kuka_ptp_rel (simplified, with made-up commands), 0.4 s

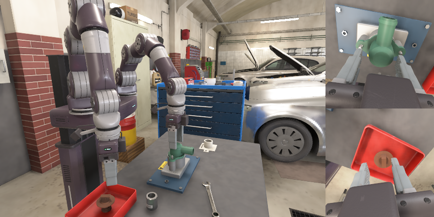R joints 43 13 39 113 0 15 -70, 269 -385 114, -1 1 -100, 45 -89 -1, 44. L joints -42 40 25 71 0 44 32, 415 -131 126, 0 0 -100, -18 -98 0, 66. Torso joints 792. Base. Camera 545 -829 433, -25 94 -23, 97 25 -2

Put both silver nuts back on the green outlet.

R: PTP_REL {A1 -14.88, A2 2.02, A3 -0.93, A4 -2.73, A5 -0.51, A6 1.71, A7 -22.50}
L: PTP_REL {A1 7.81, A2 -9.40, A3 4.31, A4 10.10, A5 -0.20, A6 -5.06, A7 -24.41}
L: GRIP(43.9)
